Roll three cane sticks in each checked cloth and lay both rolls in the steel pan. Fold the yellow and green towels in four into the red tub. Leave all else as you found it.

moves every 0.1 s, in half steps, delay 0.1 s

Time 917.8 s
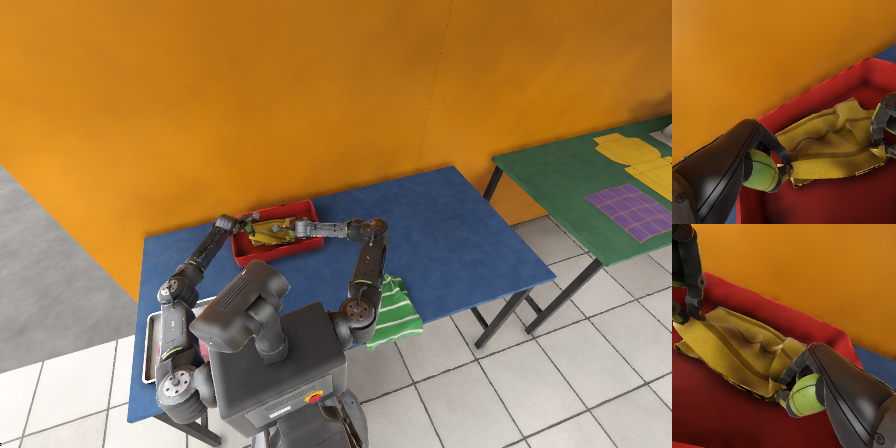C549 R449775474476597503487494599000t515539623i517553624m507545562r490543556l478541551e531706419 L407761470523597506526500403000t514461623i517447624m506455562r489457556l478459551e379715370

R500484500t502514495i502487495
R499478502t502512496i502489496
R497476501t501508498i501493498
R497478503497498501500
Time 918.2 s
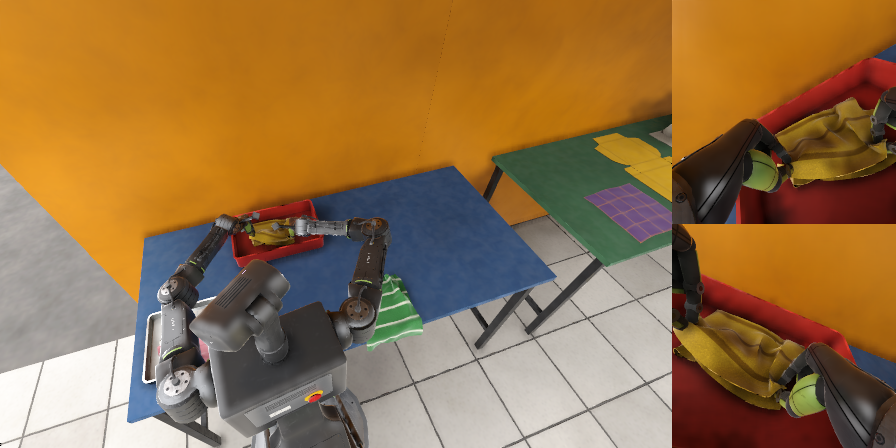C549 R449772475476597502487494599000t515538623i517553624m507545562r490543556l478541551e532705419 L407761470523597506526500403000t514461623i517447624m506455562r489457556l478459551e379715369

R496478505497494501500t501509497i501492497
R497480507497492501500
R497480507496494499500
R497480507496494499500
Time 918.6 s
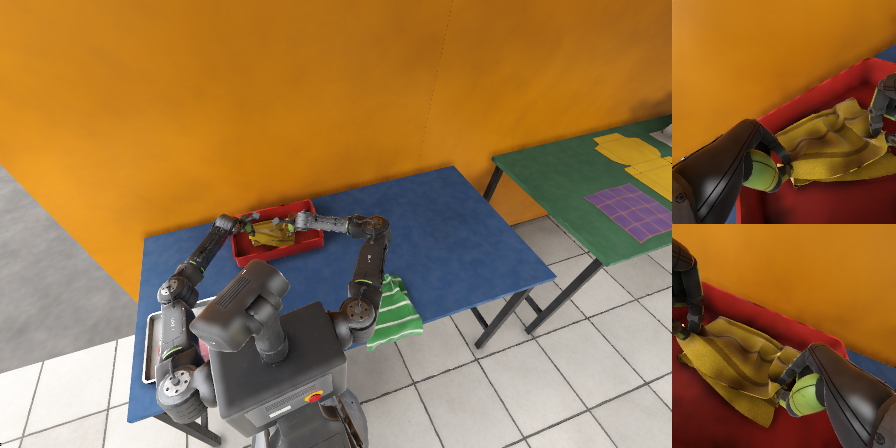C549 R449768476475597499483496598000t515538624i517553624m507545562r490543556l478541551e532703419 L406761470523597506526500403000t514461623i517447624m506455562r489457556l478459551e379715369

R495482507497494501500
R495484509497494501500t501510497
R496484511498494499500
R496484509498494499500
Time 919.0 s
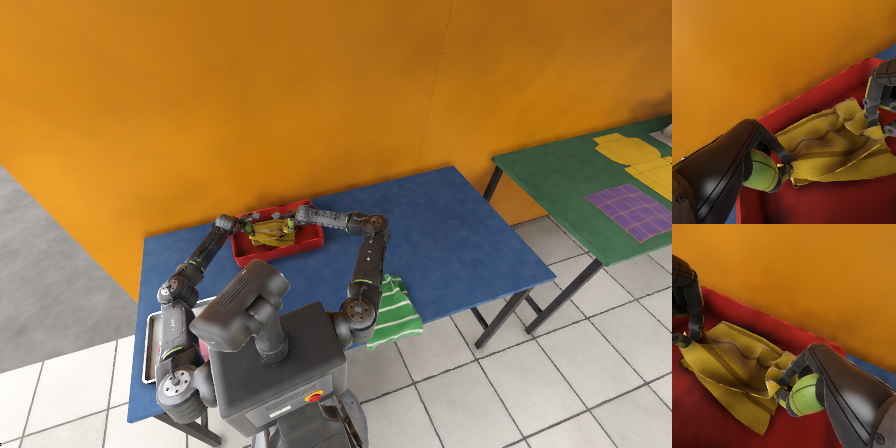C549 R448765478475597496478499598000t515538624i517553624m507545562r490543556l478541551e531702420 L406761470523597506526500403000t514461623i517447624m506455562r489457556l478459551e379715369

R495486507497496501500
R496488505
R497492501500498500500
R500496500500498500500
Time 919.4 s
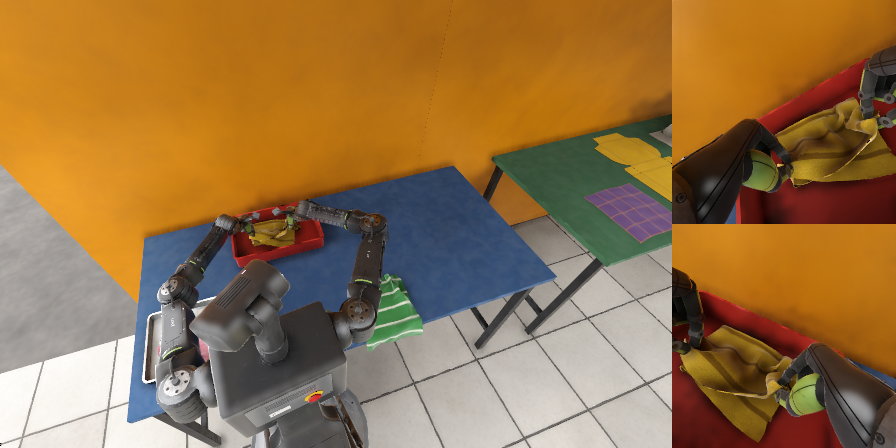C549 R447763480475597494476500597000t515538624i517553624m507545562r490543556l478541551e529701420 L406761470523597506526500403000t514461623i517447624m506455562r489457556l478459551e379715369

hold
hold
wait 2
R501490503499498502500e493494502 L500508496
R503484510 L500520494
